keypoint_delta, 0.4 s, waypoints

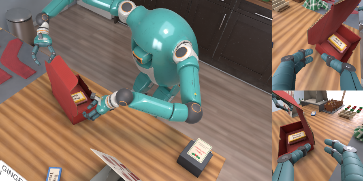R -366 959 1054, 15 55 -82, -98 0 -18, 36, tips 0 -27 145, 12 26 146, -12 26 146. L -102 974 768, -65 73 22, 20 -11 97, 21, tips 0 18 143, 12 -20 145, -12 -20 145. Base. Camera 1128, 9 72 68, 99 -12 0

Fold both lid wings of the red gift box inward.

R500500500505501501496501499t500500500i500500500m500500500 L474506434502459560462450543t500509503i500494502m500494502 B500500500
